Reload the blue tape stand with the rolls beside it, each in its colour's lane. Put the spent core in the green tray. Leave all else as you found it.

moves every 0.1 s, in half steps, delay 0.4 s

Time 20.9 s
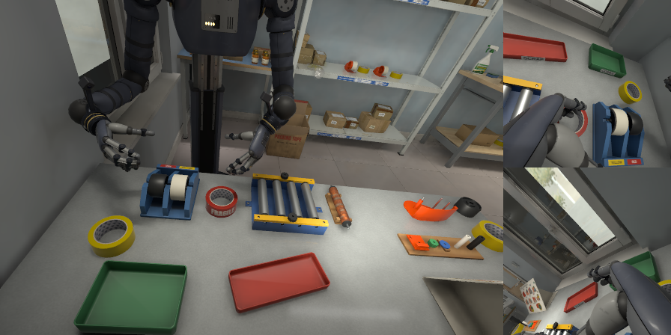C538 R440593383599516500500500400096t515488623i521606624m504606625r487607622l472604602e399592486 L494609405418556513484457589096t515512623i521394624m504394625r487393622l472396602e548591497

L452488492466514454500e494484456
L456482492464514458500e494484460
L460478494462514462500e494484462
L464476496461512466500e496484466
L466472498465512472500e497484468
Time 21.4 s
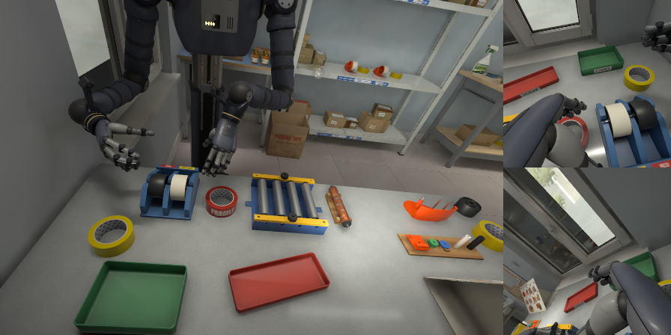C538 R440593383599516500500500400096t515488623i521606624m504606625r487607622l472604602e399592486 L478613402458591507485485598096t515512623i521394624m504394625r487393622l472396602e545588483

L470472501467512476500e497486472
L472474503471510481500e497488478
L476478505475510485500e497488482
L480482505478508489500e501490484
L486486505484506491500e501494488
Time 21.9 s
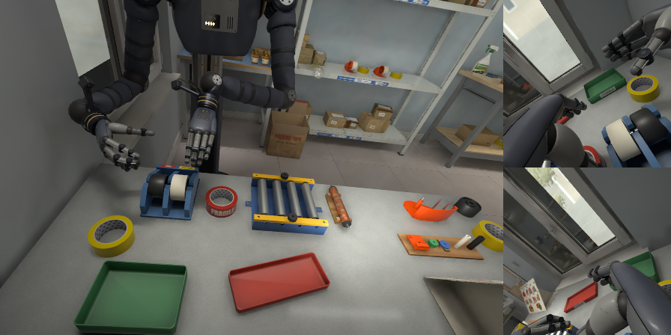C538 R440593383599516500500500400096t515488623i521606624m504606625r487607622l472604602e399592486 L468607400490597476499524597096t515512623i521394624m504394625r487393622l472396602e543584473

L490492504490504496500e500496494
L496496502494502498500
hold
hold
hold
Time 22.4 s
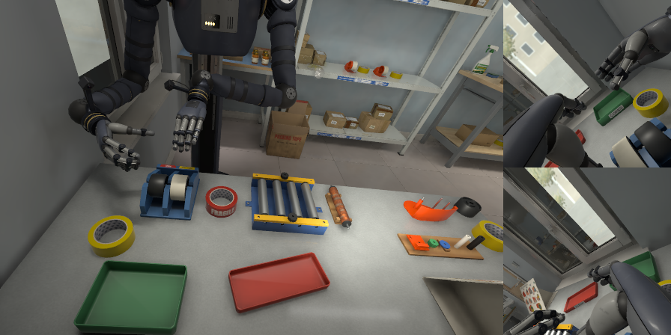C538 R440593383599516500500500400096t515488623i521606624m504606625r487607622l472604602e399592486 L463602400500589455511545589096t515512623i521394624m504394625r487393622l472396602e543581468

R500508500e500510500 L500508500e500508498
R500522500e500524500 L500522500e500524498
R500538500e502538500 L500538500e500538500
R502548500e502542500 L500548500e500544504
R502552500e502542500 L500552500e500544504
R500546500e502542500 L500546500e502542502
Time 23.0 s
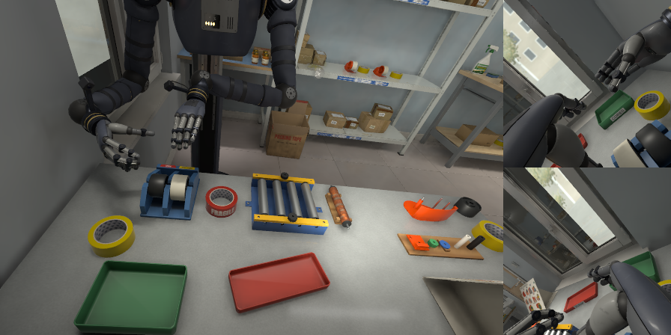C538 R440594383599516500500500400096t515488623i521606624m504606625r487607622l472604602e399593486 L462602400500588453512547587096t515512623i521394624m504394625r487393622l472396602e543581467

R500540500e500542500 L500542500e502542500
R500540500e500542500 L500540500e502542500
R500534500e498540500 L500534500e500540498
R500518500e496532500 L500518500e500530496
L500504500
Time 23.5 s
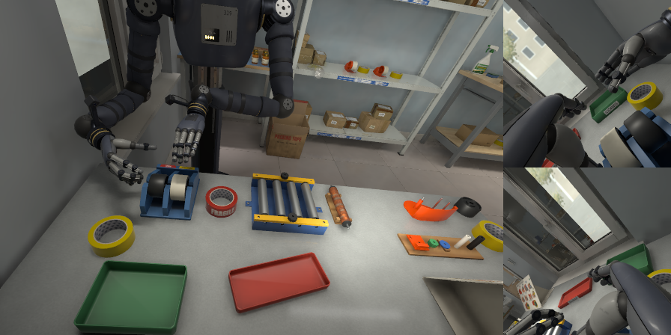C538 R440607383599516500500500400096t515488623i521606624m504606625r487607622l472604602e400606486 L462615400500588453512547588096t515512623i521394624m504394625r487393622l472396602e543595468

hold
hold
hold
Rt500501500i500499500m500499500r500499500 L500504500
Rt500504501i500498501r500495500l500497502 L500516492
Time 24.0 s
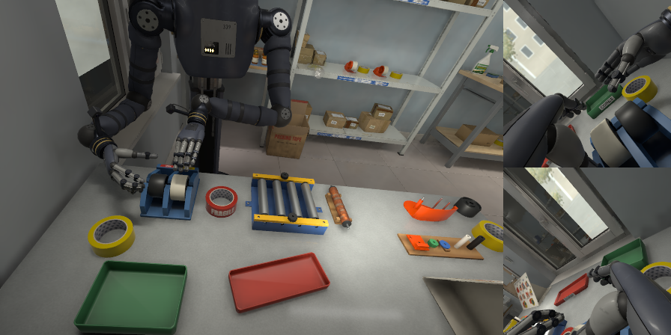C538 R440613382599515500500500400096t515488623i521606624m504606625r487607622l472604602e399612486 L462621400500588453512547588096t515512623i521394624m504394625r487393622l472396602e543601467

Rt500521504i500488503m500492500 L501532484
Rt500506501i500496501m500499500 L501552474
Rt500497500i500500499m500498500 L501564468e494500500
Ri500504499 L501558470
L501540478
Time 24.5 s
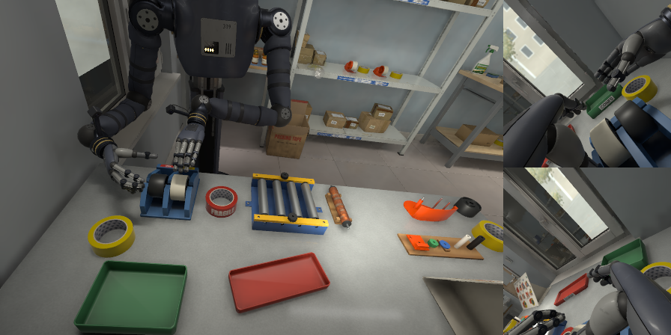C538 R440613383599516500500500400096t515490623i521604625m504606625r488605622l472604603e399612486 L462622400500588453512547588096t515512623i521394624m504394625r487393622l472396602e542601468

L500520492
L500506498
hold
hold
Lt500496501i500504501m500504500r500504500l500503502
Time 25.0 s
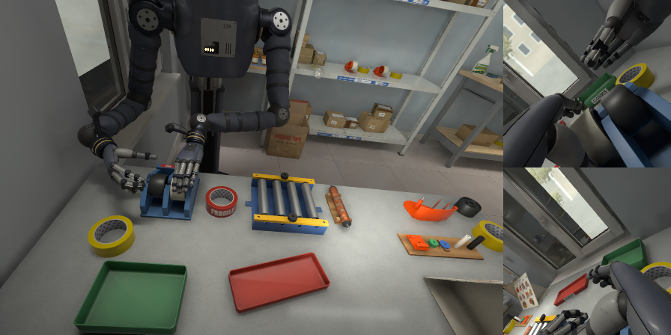C538 R440613382599516500500500400094t515492624i521602625m504602625r488602622l472601604e399612486 L462636392500588453512547588096t515512623i521394624m504394625r487393622l472396602e540601468

Lt500489501i500512501m500512500r500512500l500509505
Lt500489501i500514501m500512500r500512500
Lt500492500i500507500m500505500r500506500
Lt500497501i500499500m500498500r500503500l501502501
Lt500495501i500501501m500498500
L500496502m500499500
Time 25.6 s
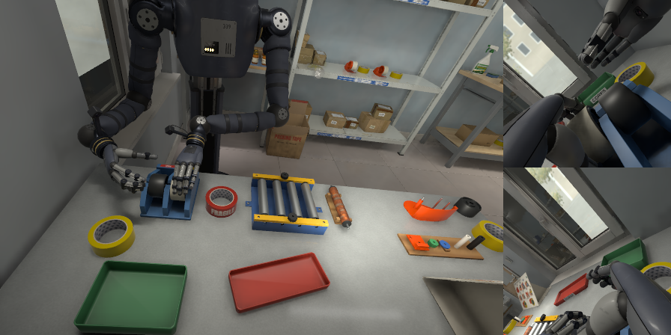C538 R440613383599516500500500400094t515492624i521601626m504602625r488602622l472601604e399612486 L462637392500588453512547588087t515504624i521404626m504402625r488402622l472402606e540601468

L500482500t500494500i500506500m500503500r500503500l500503501
R502500500 L502464500i500506500
R514500501e490498502 L502434500e509486480
R532500501e484496503 L504408498502500498500t501493501i499506501m500502500r500502500l500501501e509478470
R552500502e492498502 L524404499506500490500r500502500e516472467
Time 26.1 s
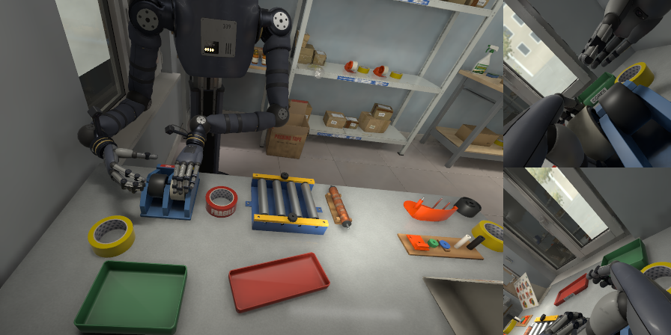C538 R440613383599516500500500400094t515492624i521601626m504602625r488602622l472601604e399612486 L462636392500588453512547588081t515500625i521404626m504403625r488407622l473405607e540601468

R564500503500500498500e494498500 L542418500511500482500e522468467
R558500503e498500498 L544444500511500480500
R540500504 L534468500509500484500
R520500503500500500500 L518486499
R506500500
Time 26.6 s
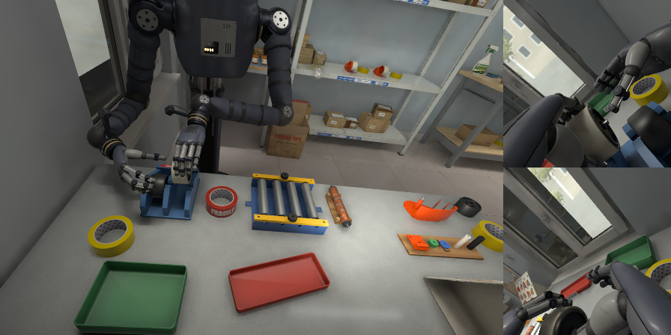C538 R449613383599515500500500400094t515492624i521601626m504602625r488602622l472601604e397612486 L466616392505589455514544589079t515500625i521405625m504406625r488411622l473410609e543597463

hold
hold
R514498501 L500500500500498504500
R528496501 L500502500500498508500
R538494502500498502500e496500492
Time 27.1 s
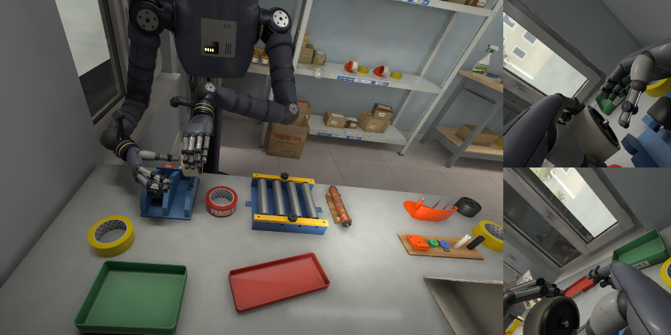C538 R456613383599515500500500400094t515492624i521601626m504602625r488602622l472601604e398612486 L472610392512591460518538591079t515500625i521405626m504406625r488411622l473410609e546593458

R540494502e485496487
R534494502500500500500e492498492 L500500500
R528496501
R518496501
R504498500
R488502501t500501500
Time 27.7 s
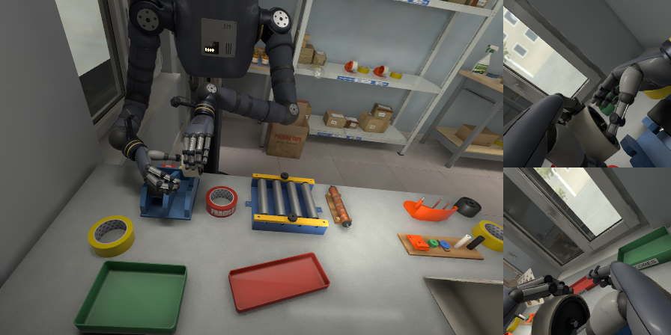C538 R464612383599516501501500400095t515492624i521601626m504602625r488602622l472601604e397612484 L472610392510591460516538591079t515500625i521405626m504406625r488411622l473410609e546593459

R472506501
R462506504
R459504512
R475502529
R494500540 Lt499493500i501506500
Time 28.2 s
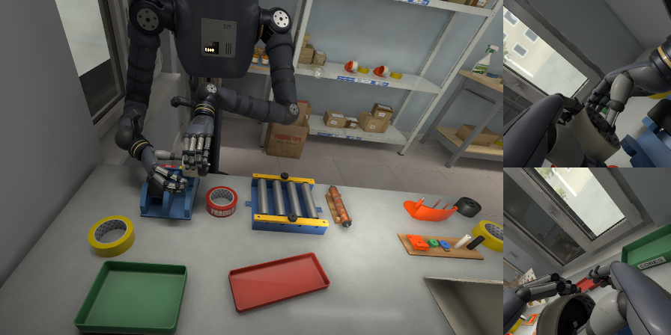C538 R467612383599515501501500400094t515492624i521601626m504602625r488602622l472601604e398612484 L472610392510591460516538591079t515500625i521405626m504406625r488411622l473410609e547593459

R516498535
R531496519
R536494508
R530496501
R518498501
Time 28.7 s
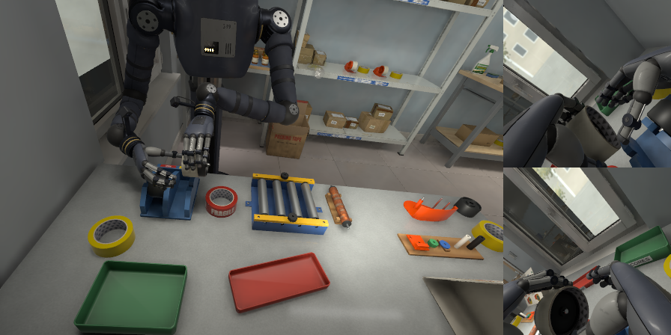C538 R460613390599516501501500400094t515493624i521601626m504602625r488602622l472601604e394610492 L472610392510591460516538591079t515500625i521406625m504406625r488411622l473410609e547593459

Lt502493501i499505501
hold
hold
Rt500502500i500499500m500498500r500498500l500499501
Rt500511500i500490500m500490500r500490500l500492504
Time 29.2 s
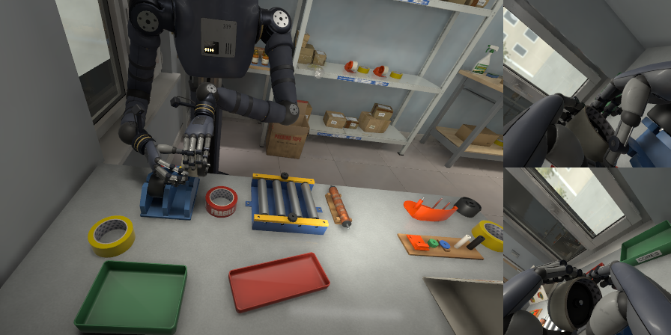C538 R467612391599515501501500400094t515493624i521601626m504602625r488602622l472601604e397611492 L472610392510591460516538591079t514500624i522406625m504406625r488411622l473410609e547593459

Rt500512500i500488500m500488500r500488500l500491504
Rt500509500i500490500m500489500r500490500l501491504
Rt500502501i500502500m500503500r500499500l501499500
Rt500507502i500501501m500504500 Lt499493500
Rt501511501i500498501m500502500r500503500
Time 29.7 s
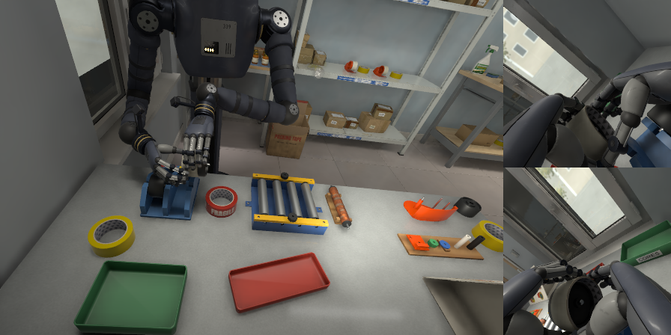C538 R467612391599515501501500400086t515497625i521597626m504598625r488598622l472599605e397611492 L472610392510591460516538591079t516499625i521405625m504406625r488411622l473410609e547593459

Rm500499500
Rt500509500i500495500m500498500r500499500l499503499
Rt500509500i499493500m500497500l499502500
Rt500510500m500497500r500498500l499501500
Rt500511500i500493501m500497500r500498500 Lt499495501i500507501m500502500
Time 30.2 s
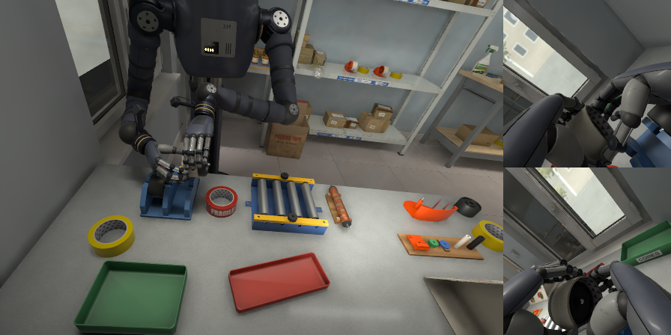C538 R467612391599515501501500400078t515502625i521595626m504595625r488592622l474590609e397611492 L472610392510591460516538591079t515499624i521405625m504406625r488411622l473410609e547593459

Lt500498500i500503500m500501500l500499500
L502500500t500501500i500499500m500499500
L512498501500498504500t500502500i500498500m500498500r500498500l500498499
L526498501500496510500t500503500i500497500m500497500r500496500l500497499
L534498502499494514500t500504500i500496500m500496500r500495500l500496499
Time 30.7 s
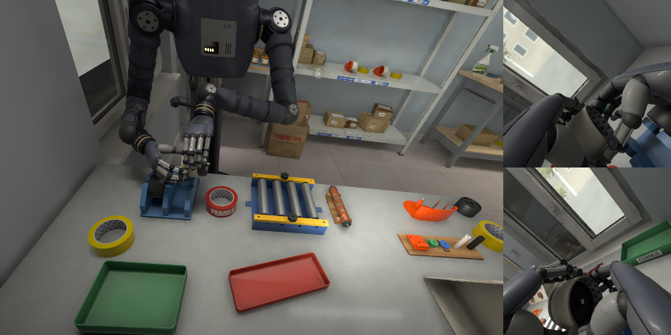C538 R467612391599515501501500400076t515502625i521594625m504593625r488590622l472592608e397611492 L472610392510591460516538591078t515499624i521405625m504406625r488411622l473410609e546593459

L534498502497492514500t500506500i500496500m500496500r500490500l500492497
L524498501498494510500i500499500m500497500
Ll499494497
hold
hold
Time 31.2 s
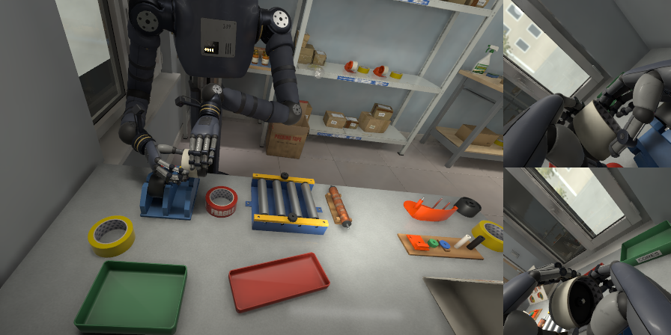C538 R467612391599515501501500400076t514503624i522595626m504593625r488589622l472591608e397611492 L477610392504592460509540591088t516503624i521400625m504402625r488406622l473406608e552595463

Lt499498500i500503500m500502500r500501500l500503501
Rt502511501i499493501 Lt499490500i500511500m500510500r500510500l500510503
Lt500488500i500513500m500512500r500512500
Lt500490500i500512500m500512500r500512500l499505501
Lt500492500i500498500m500505500r500505500l499500499
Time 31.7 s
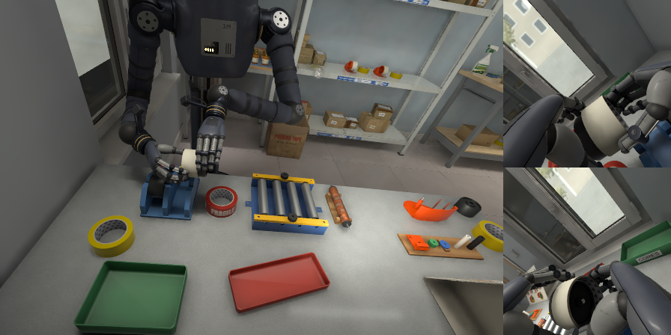C538 R467612391599515501501500400076t514503624i522595626m504593625r488589622l472591608e397611492 L479610392502591459506540591093t516507624i521400625m504400625r488399622l473403606e553595464

Lt499500500i500501500m501500500r500505500l499499499
Lt500492500i500507500m500501499r500504500l499497498
Lt501484500i500513501m500505500l499497498
Lt501478499i500514500m500507499l499496498
Ll499497498
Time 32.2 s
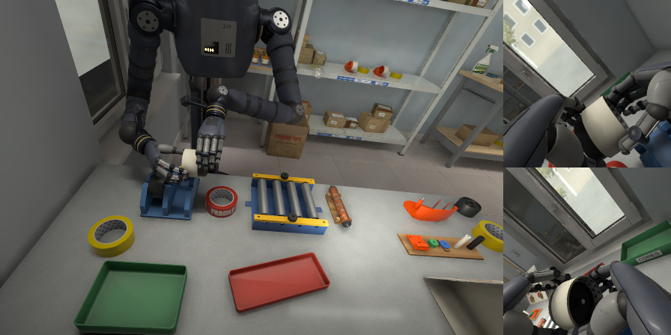C538 R467612391599515501501500400076t515502625i521595626m504593625r488589622l472591608e397611492 L479610392502591459506541591071t515496625i521409625m504412625r488413622l473417611e553595464

Li499515500r500501500l499497498
Lt502480499m500507500l499497498
Ll499497498
Li500515500l499497498
Re516504505
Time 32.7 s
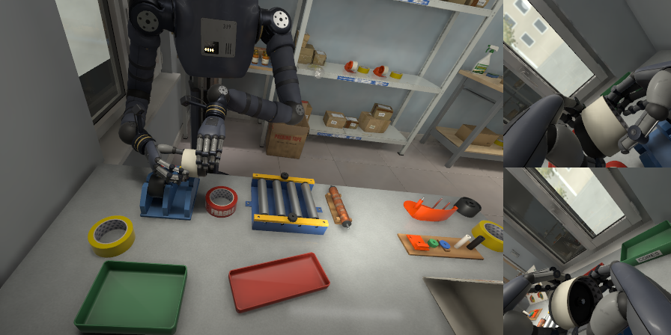C538 R467612391599515501501500400076t515502625i521595626m504593625r488589622l472591608e397611492 L479610392502591459506541591068t515494625i521410625m504412625r488417622l473418611e553595464

Re536508510
Re546510510
Rt500511500
Re514502503
hold
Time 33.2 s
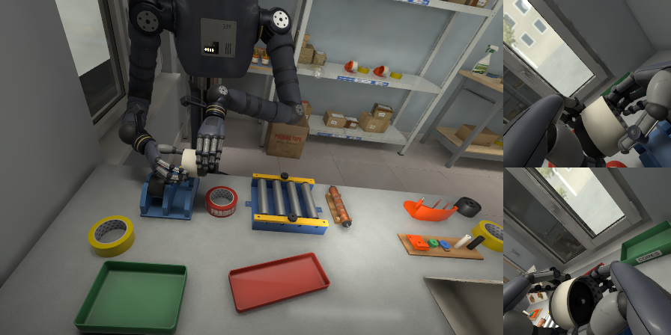C538 R467612391599515501501500400076t515502625i521595626m504593625r488589622l472591608e398611492 L479610392502591459506541591068t515494625i521410625m504413626r488417622l474419611e553595464

hold
hold
R486500501e474494499 L512500501
R470500501e452490498 L522498501
R456502498500500502500e454490498 L532498501
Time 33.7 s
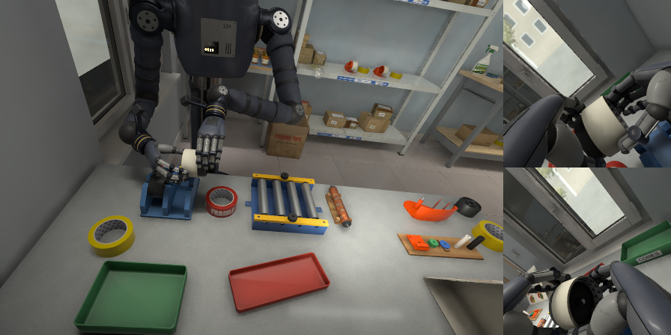C538 R467612391599515501501500400076t514502625i521595626m504593625r488589622l472591608e405612493 L479610392502591459506541591068t515494625i521410625m504413626r488417622l473419611e553595464

R450502488500500506500 L536498500500498498500
R456500456499498520500 L534502500500498490500e522488499
R464496418498498536500 L526506503503498482500
R473496391498498550500 L516508503503498480500
R481498381497498558500 L506506500501498484500
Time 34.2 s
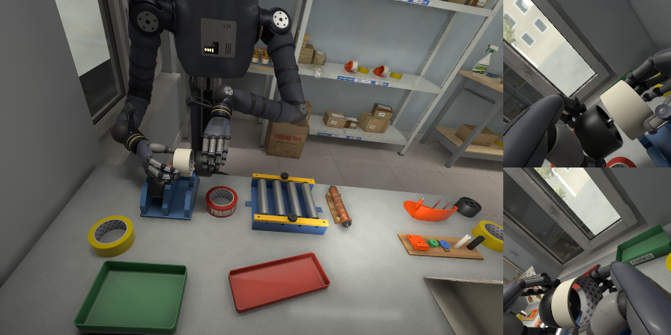C538 R459612391599517501501500400076t514503625i521595626m504593625r488589622l472591608e398611493 L484610392502591459506540591068t516494625i521410625m504413626r488418622l473419611e557595466

R495502386497498562500 L502502500
R507506392495498562500e514468366 L502500502500500498500
R513508394495496564500e534464373
R515510397495498564500e550458378 Lt500479499m501506499l499497498
R515512397495498564500e567456387
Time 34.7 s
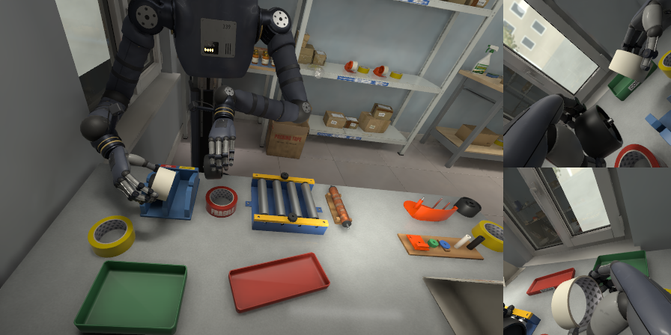C538 R451613366584554503503500400076t514503625i521595626m504593625r488589622l472591608e385607467 L490611392516590460510539592068t516494625i521410625m504413626r488418622l473419611e559593465

R519514397495496564500
R523516399495496564500
R522520403495498564500
R520538419495496560500
R517554439496496552500
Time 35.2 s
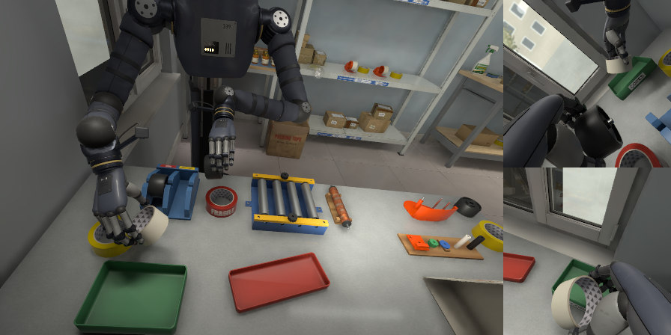C538 R452618334534594503507500400076t514503625i521595626m504593625r488589622l472591608e399593427 L490611393516590460510538592068t514494625i522410625m504413625r488418622l473419611e559593464

R514554465496496538500
R511542484497498524500 Lt502479498l499497498
R508526496
hold
hold
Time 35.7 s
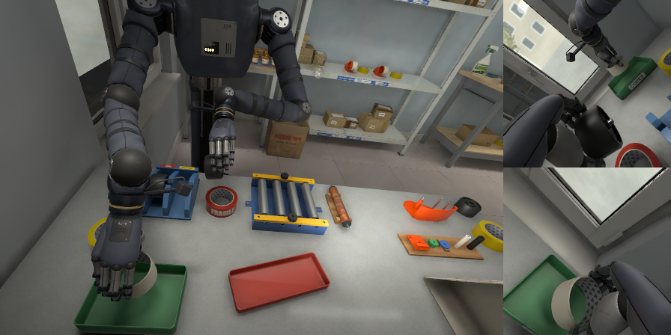C538 R453627314487599501508502400076t514503625i521595626m504593625r488589622l472591608e418579411 L490611393516590460510538592068t514494625i522410625m504413625r488418622l473419611e559593464

hold
hold
Lt503479499i498514500l499496498
hold
R502500502
